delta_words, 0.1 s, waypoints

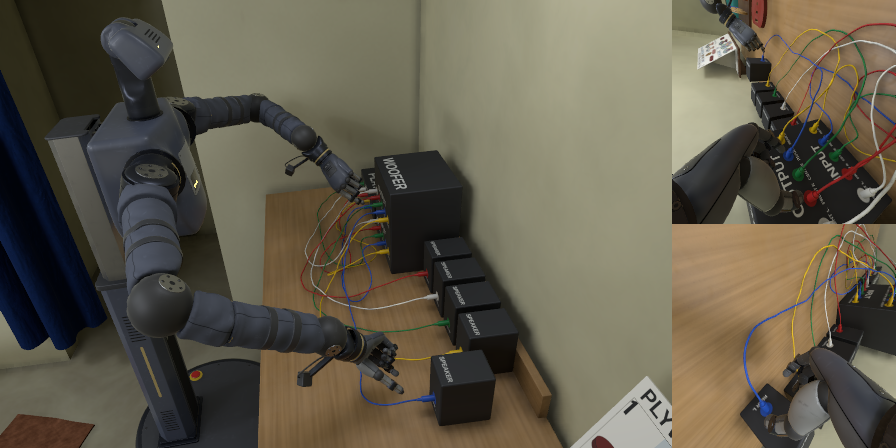R 64 832 710, 72 64 -25, -3 39 92, 39, tips 15 10 125, 15 84 126, 6 43 74, -10 40 66, -22 39 59. L 11 698 1283, 66 69 28, -22 -18 96, 39, tips 15 -10 125, 15 -84 125, 6 -44 74, -10 -40 66, -22 -39 60. Base. Camera 915, -4 53 85, 100 7 0

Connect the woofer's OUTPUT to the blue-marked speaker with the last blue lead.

R left 15 up 4 away 7 cw 1 open 1t500500500i500500500m500500500r500500500l500500500 L left 20 down 5 away 21 ccw 4 open 1t500500500i500500500m500500500r500500500l500499499 B500500500
